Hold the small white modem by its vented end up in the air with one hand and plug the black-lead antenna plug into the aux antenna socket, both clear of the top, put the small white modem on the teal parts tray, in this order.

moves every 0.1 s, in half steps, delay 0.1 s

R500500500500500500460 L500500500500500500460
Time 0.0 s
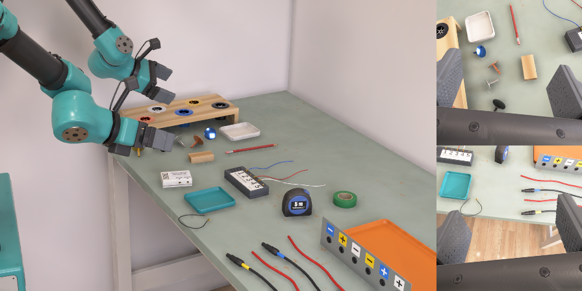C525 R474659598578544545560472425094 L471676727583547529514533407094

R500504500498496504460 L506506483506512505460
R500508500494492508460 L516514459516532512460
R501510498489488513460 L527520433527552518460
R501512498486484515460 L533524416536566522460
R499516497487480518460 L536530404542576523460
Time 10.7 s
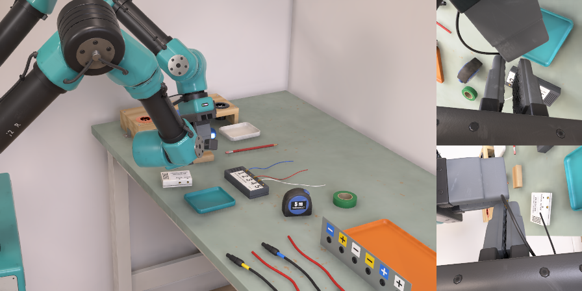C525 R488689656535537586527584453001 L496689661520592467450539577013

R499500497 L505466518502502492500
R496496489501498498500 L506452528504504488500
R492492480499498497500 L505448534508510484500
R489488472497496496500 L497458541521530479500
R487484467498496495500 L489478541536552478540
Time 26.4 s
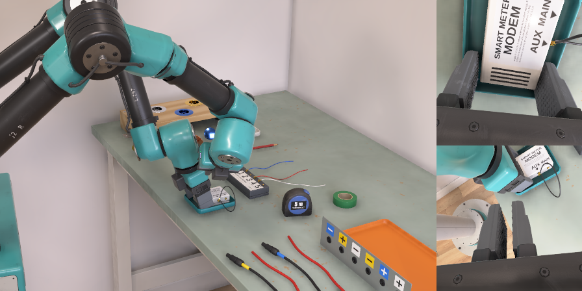C525 R502691632476566572597516518010 L495730661526595516548501412062

L498464499
L493440496
L488422492
L485408490
L481404488
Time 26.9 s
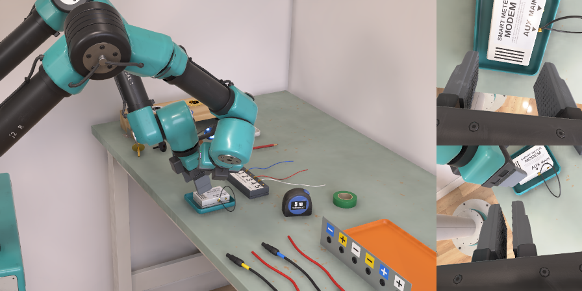C525 R502691632476566572597516518010 L493715661526595516548501412062

L479410488
L479420488
L485442490
L489458495500502500500
L495478497
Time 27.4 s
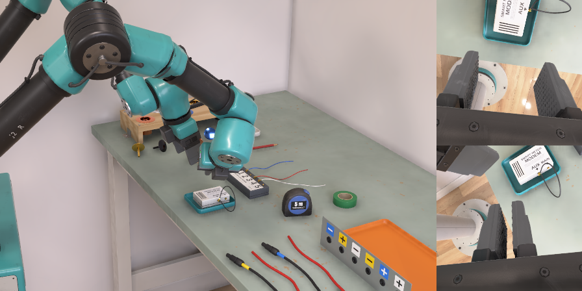C525 R502691632476566572597516518010 L489695658526595516548501412062

hold
hold
hold
hold
hold
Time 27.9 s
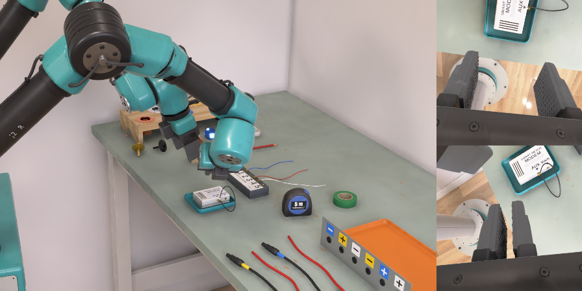C525 R502691632476566572597516518010 L488693658526595516547501412062

hold
hold
hold
hold
hold
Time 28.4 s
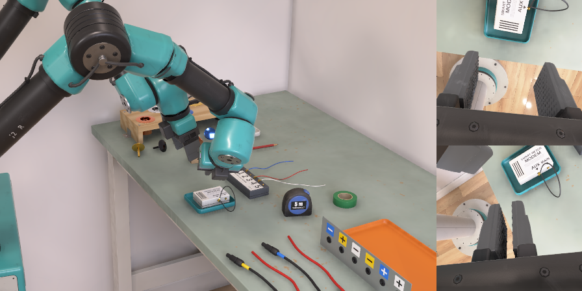C525 R502691632476566572597516518010 L488693658526595516547501412062

done
